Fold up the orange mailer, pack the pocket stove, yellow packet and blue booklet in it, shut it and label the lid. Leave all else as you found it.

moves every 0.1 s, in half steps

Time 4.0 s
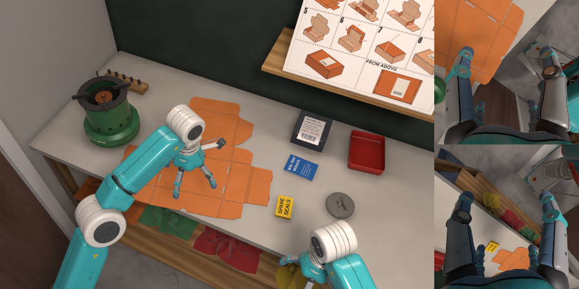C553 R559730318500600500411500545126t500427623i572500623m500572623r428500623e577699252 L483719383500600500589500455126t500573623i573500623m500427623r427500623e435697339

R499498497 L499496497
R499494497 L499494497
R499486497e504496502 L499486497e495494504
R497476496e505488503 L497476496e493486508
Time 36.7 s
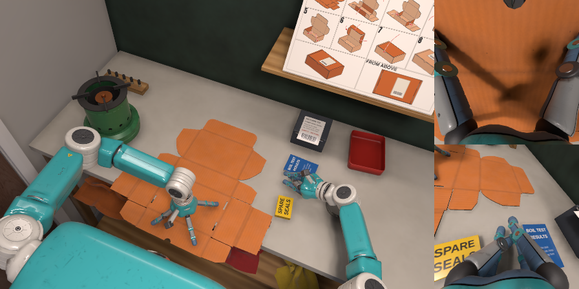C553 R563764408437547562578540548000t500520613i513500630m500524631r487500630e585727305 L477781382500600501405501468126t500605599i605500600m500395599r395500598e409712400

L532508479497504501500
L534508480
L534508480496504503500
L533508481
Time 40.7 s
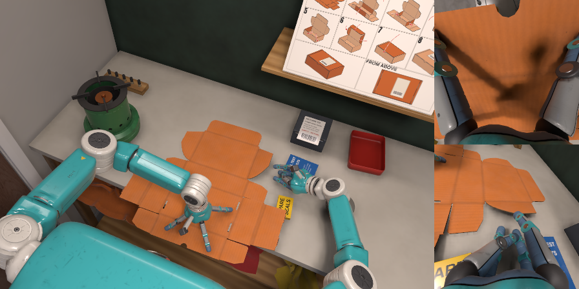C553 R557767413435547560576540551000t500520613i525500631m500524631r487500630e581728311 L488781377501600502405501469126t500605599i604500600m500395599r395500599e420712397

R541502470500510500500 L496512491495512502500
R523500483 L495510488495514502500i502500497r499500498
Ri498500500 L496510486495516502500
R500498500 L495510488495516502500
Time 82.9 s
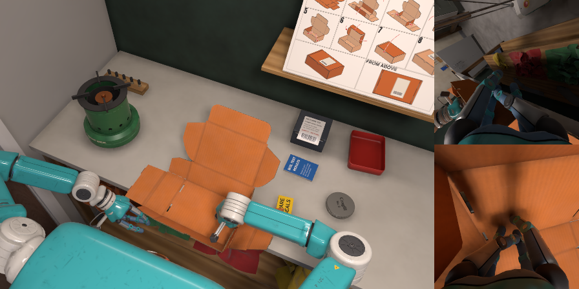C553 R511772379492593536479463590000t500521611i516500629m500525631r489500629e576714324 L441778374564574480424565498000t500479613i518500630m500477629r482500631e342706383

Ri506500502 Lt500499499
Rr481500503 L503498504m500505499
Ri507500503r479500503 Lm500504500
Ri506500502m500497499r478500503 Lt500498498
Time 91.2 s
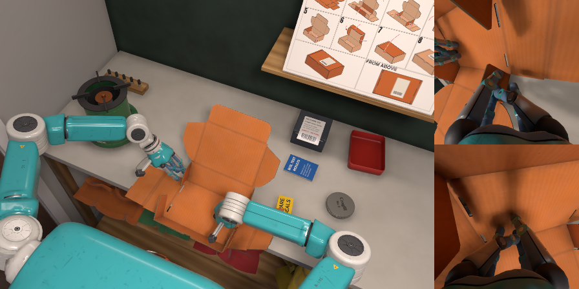C553 R509771379490593535480464591000t500521611i519500631m500525630r486500630e576714324 L466763414547586482412545483000t500480612i518500630m500477630r482500631e375700401

Ri489500496 L453508524505524487500
Rr484500502 L433504502495506479500t500497497
Rr484500502 L415500481487492474500t500498498
Rt500502499r483500502 L405500466483484473500t500497498e385506440
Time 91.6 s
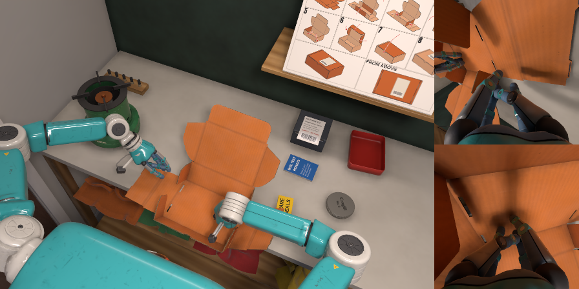C553 R509772379491593535480464591000t500521611i513500629m500525630r488500630e576714324 L452764414558578477419557488000t500480612i518500630m500476630r482500631e359705394

Rt500501499i495500499 L407504458481482472500t500498498e391502432
Ri504500502r478500503 L408506455480482471500e401504426
Rt500501499i508500503r477500503 L411508454480482471500e414504424
Ri508500502r476500503 L411510454481482472500
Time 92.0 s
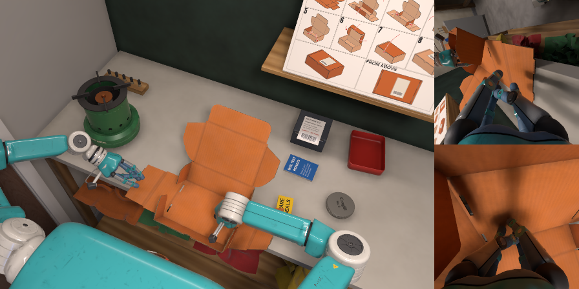C553 R510772379492593535479464591000t500521611i510500628m500525630r490500629e576714324 L432765405577560476436570468000t500480612i518500630m500476630r482500631e337705379

Ri509500502r475500503 L415510456483484473500
Ri510500503m500497500r474500502 L445506472487490482500
Ri508500502 L481502489
Ri509500502r474500502
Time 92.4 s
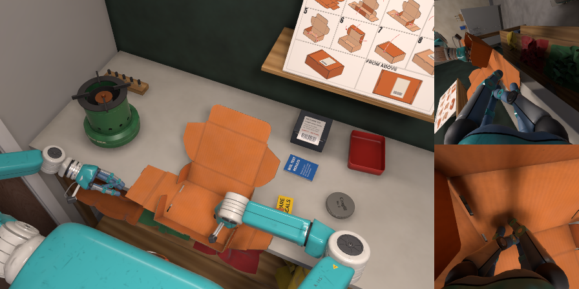C553 R509772379492593535479464591000t500521611i511500629m500525631r486500629e576714324 L420766398586547478449574457000t500480612i518500630m500476630r482500631e328704368

Ri508500502r478500502
Ri511500503r478500502
Ri514500503r480500503
Ri513500503r482500503 L499512502496498495500
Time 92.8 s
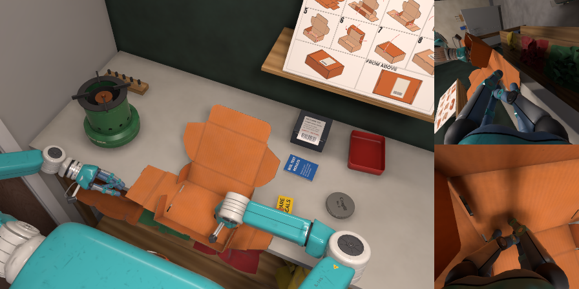C553 R510772379491593535480464591000t500521611i512500629m500526631r478500628e576714324 L420766398586547478448574457000t500480612i518500630m500476630r482500631e329704368

Ri514500503 L495540502485492485500e500562487
Ri514500503r484500503 L491560500476490478500e503598474
Ri515500503r485500504 L489568499472488476500e509610466
Ri516500503 L496564498474488477500e518606467
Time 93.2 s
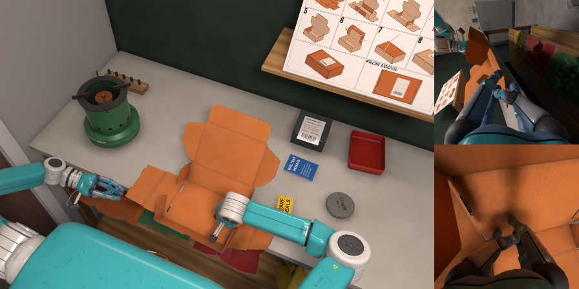C553 R510772379492593535480464591000t500521611i513500629m500526631r479500629e576713324 L418777398593531478462573443000t500480612i518500630m500476630r482500631e329722363

Ri516500503r485500503 L511556497479490480500e526596469
Rr484500503 L531540494485494485500t500497498e529578475
Rm500497499r485500503 L554520488492498493500t500498498e529560484
L559490489500500500500e517534489
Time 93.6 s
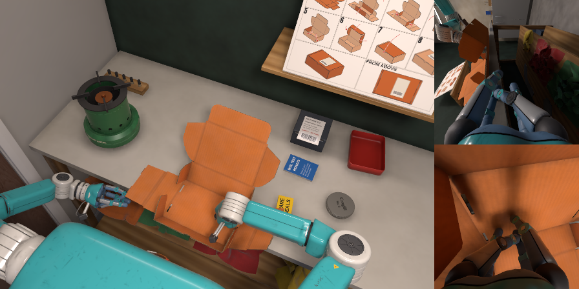C553 R510771379493593535479464591000t500521611i518500630m500525631r481500630e576713324 L425786396596517480474569433000t500479612i518500630m500476630r482500631e335739358

Ri512500502r485500502 L537450495506504506500t500498498e497500494
Ri512500502m500497499 L516426500510508507500e484478500
L512420500511512508500e485474506
L521424500514516508500
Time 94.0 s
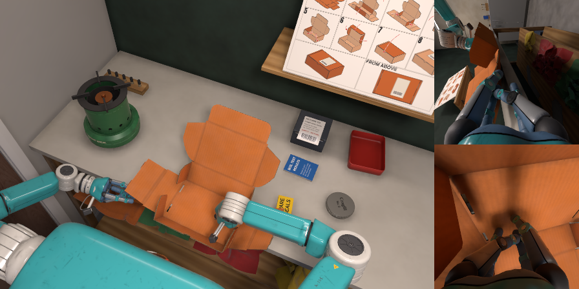C553 R510771379493593535479464591000t500522611i518500630m500525630r481500631e576713324 L430773395594523476467572439000t500480612i518500630m500476630r482500631e334737358

Rr486500502 L530432498519520506500
L538442500525522504500m500503500
Rm500497500 L543454505526524503500m500504500
L545462509525524500500t500498498
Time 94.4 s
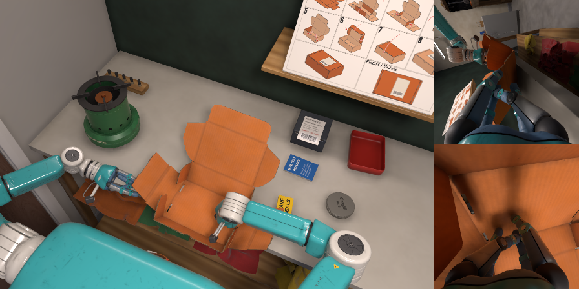C553 R510771379493593535479464591000t500522611i518500630m500525630r481500631e576713324 L437761395588532466455580459000t500480612i518500630m500477630r482500631e337732367

Rr487500502 L547470510525524500500m500505499
L548476512527522501500
L549482515530518500500m500505499
L550486513530516498500t500498498m500504499
